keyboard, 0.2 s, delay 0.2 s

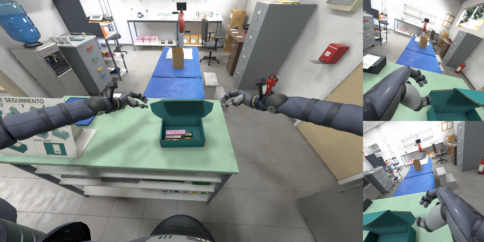R 219 393 503, -77 60 21, 27 1 96, 31, tips 15 24 124, 24 70 125, 7 70 125, -10 40 66, -21 39 60. L -187 406 508, 78 59 21, 26 0 -97, 31, tips 15 -24 124, 23 -70 125, 7 -70 125, -9 -40 66, -21 -39 59. Base. Head 5 47. Camera 599, 0 73 69, 100 0 0

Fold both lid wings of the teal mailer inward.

R> a8 f4 w4 q1 j1 x1
